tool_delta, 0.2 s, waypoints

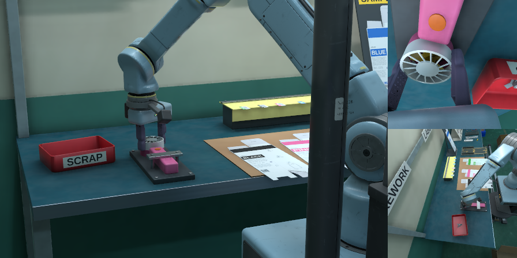R -121 396 1346, -1 100 2, -66 1 -75, 54. Camera 434, 0 26 97, 100 1 0

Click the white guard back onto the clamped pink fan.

R500500507500501500491
